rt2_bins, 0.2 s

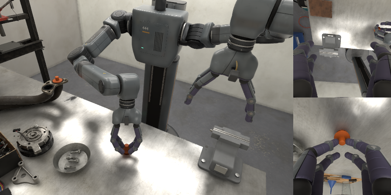R 674 117 53, 31 15 -94, -43 90 0, 16, tips 22 -17 175, 22 18 175, -22 16 175, -22 -16 175. L 620 397 341, 0 0 -100, 0 -100 0, 151, tips 22 88 176, 22 -88 176, -22 -88 176, -22 88 176. Camera 1132 347 682, -76 -27 -59, -38 92 7

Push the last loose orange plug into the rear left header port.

0 128 128 128 128 128 128 255 128 137 125 128 116 123 128 116 123 128 140 123 128 128 128 128 128 128 0 128 128 128 128 128 128 128 128 128 128 128 128
